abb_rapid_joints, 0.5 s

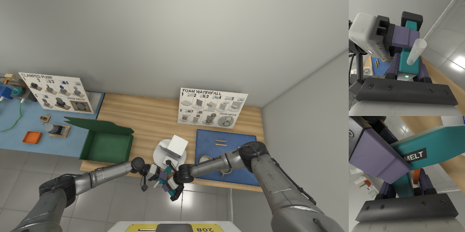R joints 39 19 -120 95 55 -26 -133, 122 35 119, -37 54 -75, 50 -57 -65, 51. L joints 15 37 -82 87 118 -42 7, 158 66 130, -40 -83 -39, -37 54 -76, 32. Torso joints 658. Base. Head 0 69. Camera 216 0 982, 36 0 -93, 0 -100 0
T_ROB_R: MoveAbsJ [38.6,18.6,-119.5,95.0,55.1,-25.7,-132.7], vmax, fine, tool0;
T_ROB_R: g_MoveTo 51.3;
T_ROB_L: MoveAbsJ [14.9,37.2,-82.3,87.2,117.8,-42.4,6.6], vmax, fine, tool0;
T_ROB_L: g_MoveTo 31.8;
Set_torso [658.5];
Set_base [0.0,0.0,0.0];
Set_head [-0.1,68.8];

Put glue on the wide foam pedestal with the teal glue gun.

T_ROB_R: MoveAbsJ [38.5,19.1,-119.8,95.5,54.4,-25.3,-132.8], vmax, fine, tool0;
T_ROB_R: g_MoveTo 84.3;
T_ROB_L: MoveAbsJ [14.6,36.6,-82.3,87.0,117.9,-42.7,6.6], vmax, fine, tool0;
T_ROB_L: g_MoveTo 0.3;
Set_base [-0.1,-0.1,0.0];
